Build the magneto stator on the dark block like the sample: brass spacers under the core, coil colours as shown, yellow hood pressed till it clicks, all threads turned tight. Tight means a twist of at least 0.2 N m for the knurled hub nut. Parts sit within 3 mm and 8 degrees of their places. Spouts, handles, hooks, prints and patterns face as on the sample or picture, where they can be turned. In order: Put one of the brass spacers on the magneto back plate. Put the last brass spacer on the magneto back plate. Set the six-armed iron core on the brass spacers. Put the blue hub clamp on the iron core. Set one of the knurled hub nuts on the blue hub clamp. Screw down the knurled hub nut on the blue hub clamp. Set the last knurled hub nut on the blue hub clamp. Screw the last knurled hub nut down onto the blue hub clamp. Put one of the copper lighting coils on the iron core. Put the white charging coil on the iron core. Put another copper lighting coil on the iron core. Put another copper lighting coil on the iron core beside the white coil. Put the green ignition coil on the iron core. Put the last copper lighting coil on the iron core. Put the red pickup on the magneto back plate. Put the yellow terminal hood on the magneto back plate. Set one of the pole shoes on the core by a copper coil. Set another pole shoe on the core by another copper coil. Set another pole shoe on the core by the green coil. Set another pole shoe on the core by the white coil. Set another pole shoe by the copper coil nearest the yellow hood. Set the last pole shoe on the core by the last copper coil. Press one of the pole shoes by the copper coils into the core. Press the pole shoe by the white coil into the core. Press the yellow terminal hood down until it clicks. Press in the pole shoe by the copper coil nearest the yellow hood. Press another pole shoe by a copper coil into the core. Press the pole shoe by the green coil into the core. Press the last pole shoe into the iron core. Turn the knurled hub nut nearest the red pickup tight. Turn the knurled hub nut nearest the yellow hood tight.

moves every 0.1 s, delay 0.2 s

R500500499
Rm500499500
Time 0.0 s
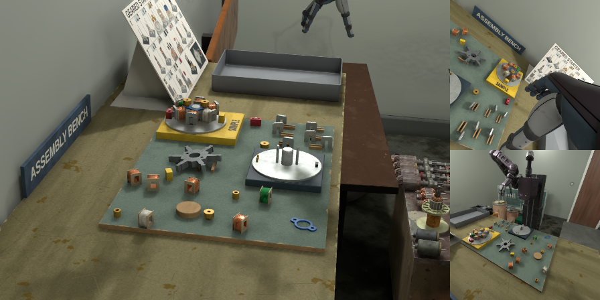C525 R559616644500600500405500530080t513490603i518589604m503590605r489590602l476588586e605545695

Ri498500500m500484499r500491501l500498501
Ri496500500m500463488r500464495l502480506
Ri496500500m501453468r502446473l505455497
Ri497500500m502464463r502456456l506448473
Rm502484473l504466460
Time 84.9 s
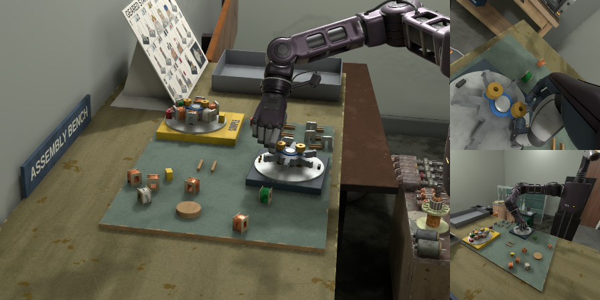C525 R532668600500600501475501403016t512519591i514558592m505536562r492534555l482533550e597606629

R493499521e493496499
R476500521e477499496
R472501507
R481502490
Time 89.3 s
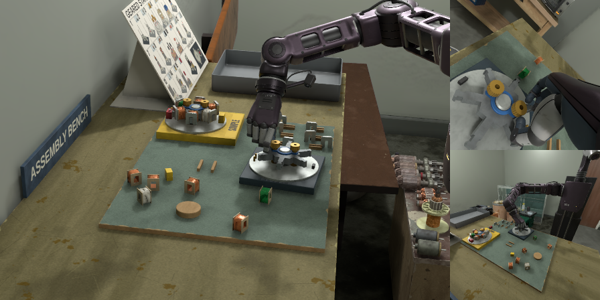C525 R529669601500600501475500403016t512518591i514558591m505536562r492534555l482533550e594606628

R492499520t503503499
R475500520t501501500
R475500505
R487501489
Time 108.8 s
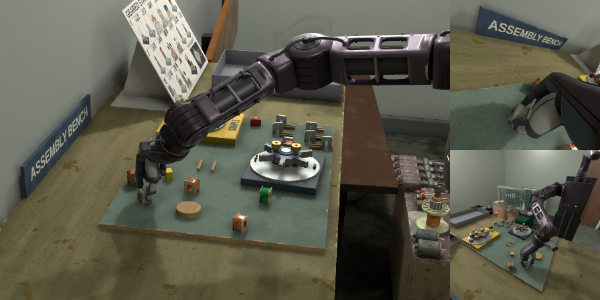C525 R466676568485598491448500585010t513522604i513554605m506536560r492534553l482533548e543612581

R537483507500478500500r500500498
R548488510500471500500m500500497r500500498l500500498
R552491511500468500500e545485557
R554493511500466499500m500500497r500500498l500500498
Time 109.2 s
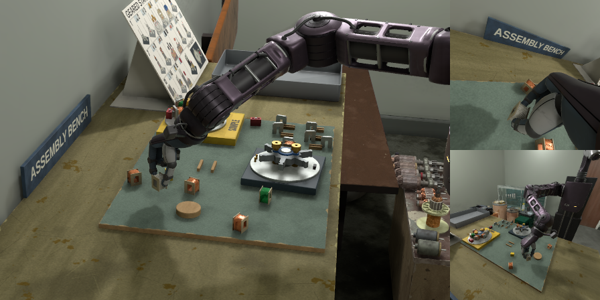C525 R476669570487598488432500573010t513523604i513554605m506536557r492534551l483533546e549606593

R554493510500466499500
R554493509500467499500
R553493510500467500500t502514496m500501499r500501498l500501499e556489533
R554493510500466500500
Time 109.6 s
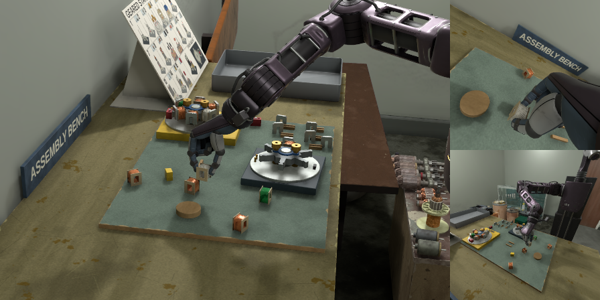C525 R500666576495599484405500530010t513523604i513554605m506536554r492534549l482533544e573600618

R554493510500466499500
R553493510500467499500e556499517
R552493510499467499500e556510513
R553494510499466499500
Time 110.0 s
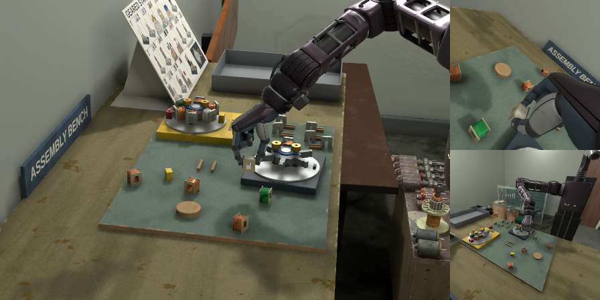C525 R521663581503599484401500484010t513523604i513554605m506537553r492534548l482534543e595597628

R552493510500467500500
R547496508500470500500
R540501506499474500500
R527509504499481500500
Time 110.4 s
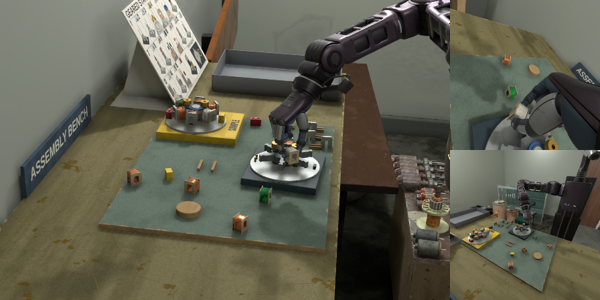C525 R542661586509599486417500444010t513523604i513554605m506537553r492534548l482534543e615601631

R514516502500489499500
R505519501
R501518500
R500511500
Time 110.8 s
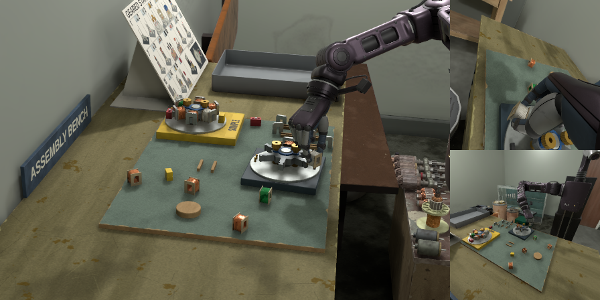C525 R550666587512598488429500429010t513523604i513554605m506537553r492534548l482534543e618603631

R499504500
R499500500
hold
hold
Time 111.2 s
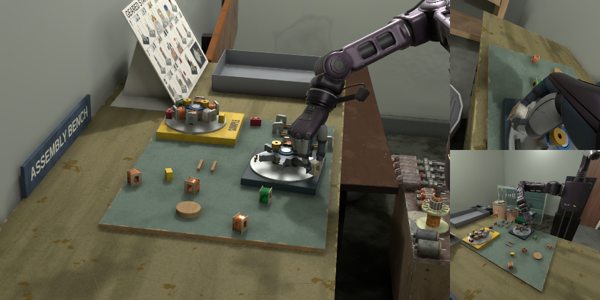C525 R549669588513598488429500429010t513523604i513554605m506537553r492534548l482534543e617603631

hold
hold
R499500499
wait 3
R500500499500500502500
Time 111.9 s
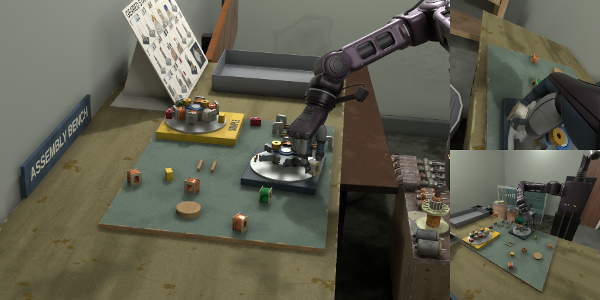C525 R549669588513598488429500429010t513523604i513554605m506537553r492534548l482534543e617603631

R499500500499500504500
R499499501
R498499501500500502500
R498499501
R498500501
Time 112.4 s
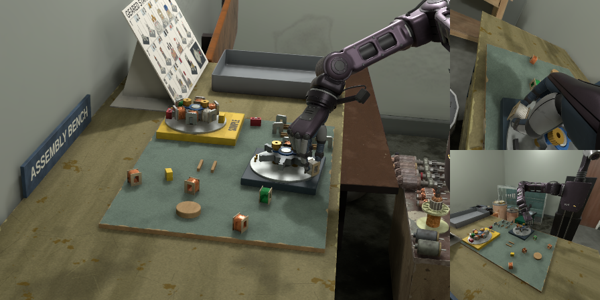C525 R549669588509599487429497430010t513523604i513554605m506537553r492534548l482534543e618604631

R498500501
R497500502
R496499503
R495499503
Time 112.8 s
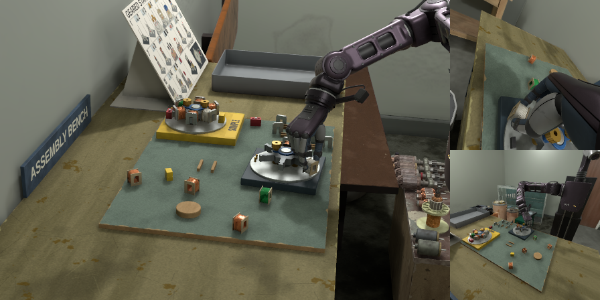C525 R548669589508599487429497429010t513523604i513554605m506537553r492534548l482534543e618604631

R495500503
R496500503
R496500503
R496500503
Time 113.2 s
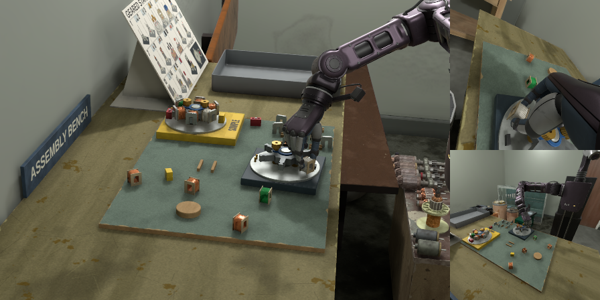C525 R546669590508599487429497429010t514522604i513554605m506537553r492534548l482534543e616603631

R496500503
R496500503
R496500503
R495500503
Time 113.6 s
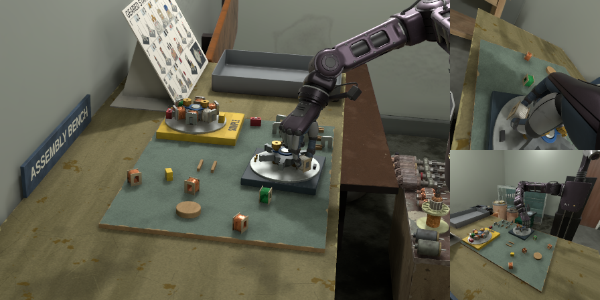C525 R544669592508599487429497429010t514522604i513554605m506537553r492534548l482534543e615603631

R495500503
R496499503
R497499502
hold
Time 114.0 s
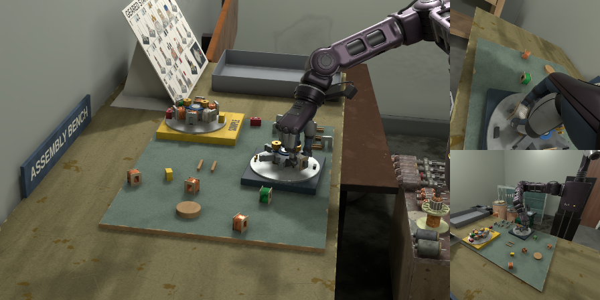C525 R543669594509599487429497429010t514522604i513554605m506537553r492534548l482534543e614603631

R500500499
hold
hold
hold
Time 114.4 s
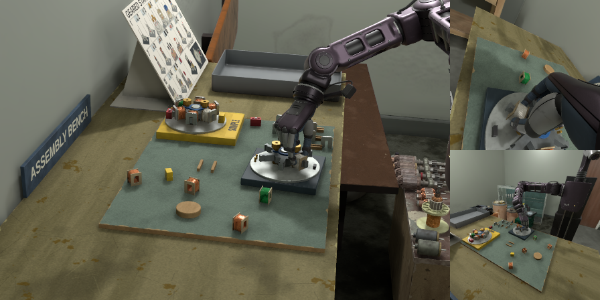C525 R543669594509599487429497429010t514522604i513554605m506537553r492534548l482534543e614603631

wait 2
Rt500510498i501490497r500501499l500501500
Rt500503499i500497499r500501500l500501500
Rt500499500i500501500r500499500l500499500
Rt500497500i500503500r500499500l500499500
Rt500495500i500506500r500499501
Rt499494500i500507500m500499504r500499502l500500502
Rt499498500i500505500m500500505r500500505
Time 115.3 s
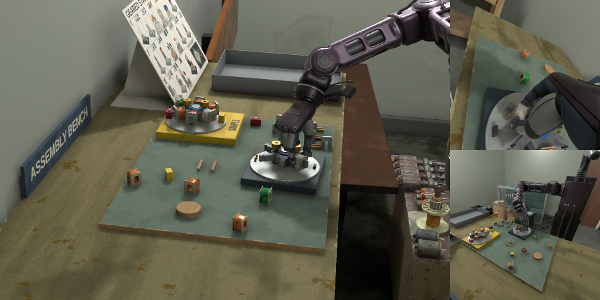C525 R543669594508599487429497429014t514520604i513556605m506537553r492534548l482534543e614603631

Ri500502500m500500505r500500504l501499505
R500497499m499500505r500500503
R500488499r500500502l500500503
R498479495t500499500m500500503r500500502l500500502
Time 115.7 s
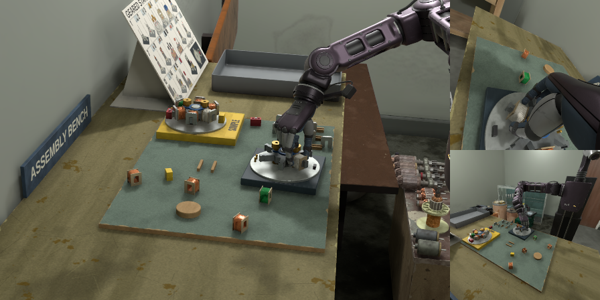C525 R543669594508599487429497429020t513517604i513562605m506537558r492534552l482533547e614603631

R490480482502498502500
R480488468504496504500m500500501r500500502
R472498457506495505500
R469504452507495505500
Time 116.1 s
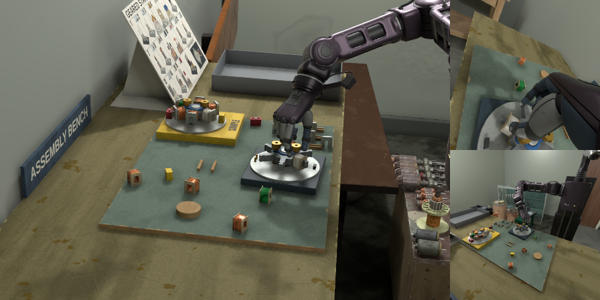C525 R539662588506599490431497428020t513516604i513562605m505537562r492534555l482533550e610602631

R469508450507494506500e445492489
R470509450507494507500
R469508451507494507500
R470508451506495507500
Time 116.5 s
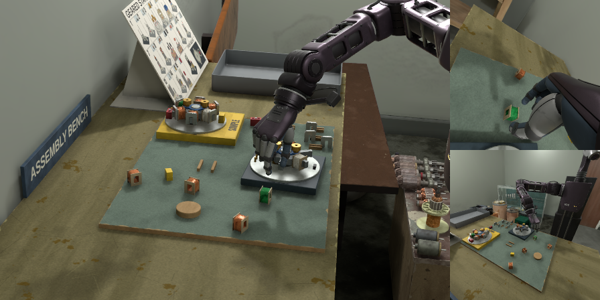C525 R526665569498600500437499422020t513516604i513562605m505537562r492534555l482533550e589599626

R470508452506495507500
R472508455505495507500
R479508466504496505500
R487507478502498504500
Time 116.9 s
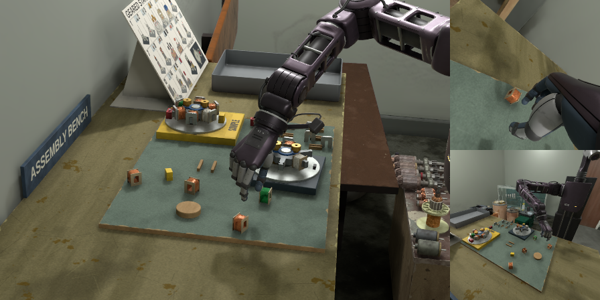C525 R514668550489599507444500417020t513516604i513562605m505537562r492534555l482533550e569600615

R494505491501499502500
R499503497
hold
hold
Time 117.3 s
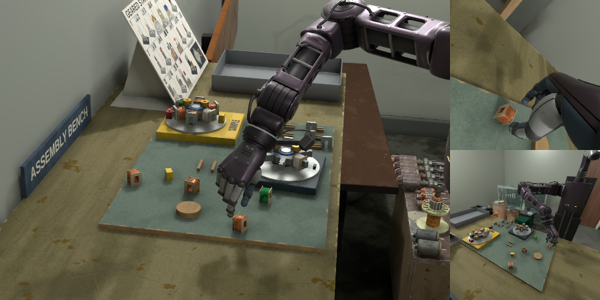C525 R511671544486599509446500416020t513516604i513562605m505537562r492534555l482533550e563602611

R501501499
R503504498501500501500
R506508497
R505511497
R503511498t500505500i500495500
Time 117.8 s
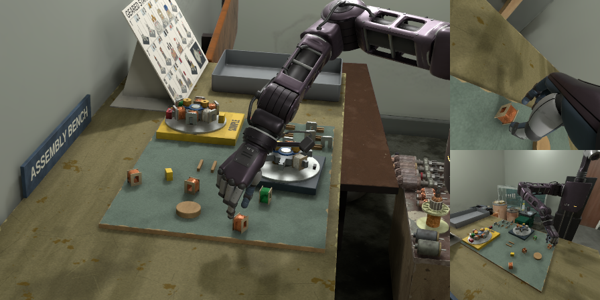C525 R511672544485598510446500416020t513516604i513562605m505537562r492534555l482533550e564604611

R501510499
R500507499i500495500
Rt500504500i500495500
Ri500495500
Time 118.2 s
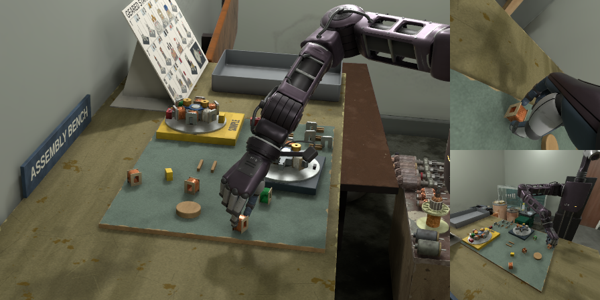C525 R512676544485598510446500416014t513520604i513558606m505537562r492534555l482533550e563607611

Rt500503500i500494500
Rt500504499i500495498
Rt500510497i501490496m500500498r500500498l500500498
Rt501515496i502486495m500500497l501500498
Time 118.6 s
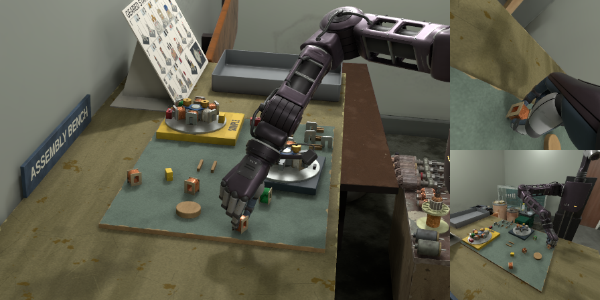C525 R512677543485598510446500416012t513521605i513555606m505537562r492534555l482533550e563608611

R501499500t501515496r500500497
R502496508500496500500t501515496m500500497l501500498e502488502
R504492517501492500500r500500498
R506491529501487499500m500500497r500500498l500500498
